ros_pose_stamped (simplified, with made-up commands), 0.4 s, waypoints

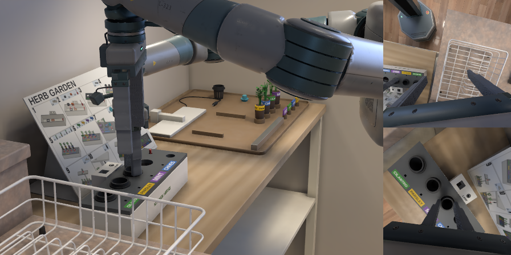R 695 19 102, -1 0 -100, 49 -87 0, 41. L 624 400 331, 0 0 -100, 0 100 0, 128. Base. Camera 440 1409 697, 7 -94 -33, -100 -7 -2
right_pose: {position: {x: 0.6948, y: 0.0194, z: 0.1024}, orientation: {x: 0.967, y: 0.253, z: -0.003, w: 0.000}}
right_gripper: {position: 0.0407}
left_pose: {position: {x: 0.6238, y: 0.3999, z: 0.3314}, orientation: {x: 0.001, y: -1.000, z: 0.000, w: 0.001}}
left_gripper: {position: 0.1280}
base: {forward: 0.0000, left: 0.0000, turn_left: 0.000}

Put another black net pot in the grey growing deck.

right_pose: {position: {x: 0.6950, y: 0.0188, z: 0.1012}, orientation: {x: 0.968, y: 0.252, z: -0.002, w: -0.001}}
right_gripper: {position: 0.0537}
left_pose: {position: {x: 0.6239, y: 0.3995, z: 0.3315}, orientation: {x: 0.001, y: -1.000, z: 0.000, w: 0.001}}
base: {forward: 0.0000, left: 0.0001, turn_left: 0.000}
